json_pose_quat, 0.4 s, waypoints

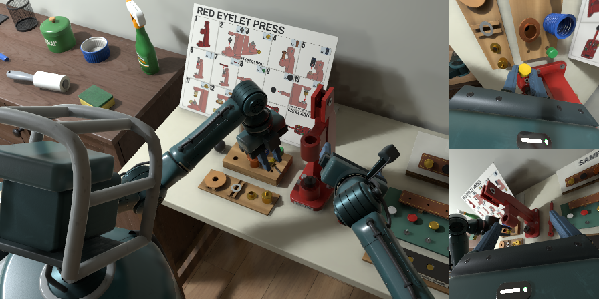R 570 -96 1048, 74 48 -47, 30 -86 -41, 100. L 592 125 890, 13 -14 -98, 97 -20 15, 24. Base. Camera -99 -454 1877, 48 51 -72, 65 -75 -10
{"right": {"position": [0.570, -0.096, 1.048], "rotation": [0.259, -0.857, -0.042, -0.444], "gripper": 0.100}, "left": {"position": [0.592, 0.125, 0.890], "rotation": [0.094, 0.774, 0.627, 0.006], "gripper": 0.024}, "base": [0.000, 0.000, 0.000]}

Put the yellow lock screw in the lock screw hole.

{"right": {"gripper": 0.099}, "left": {"position": [0.600, 0.113, 0.874], "rotation": [0.155, 0.635, 0.733, -0.188], "gripper": 0.017}, "base": [0.000, 0.001, -0.001]}
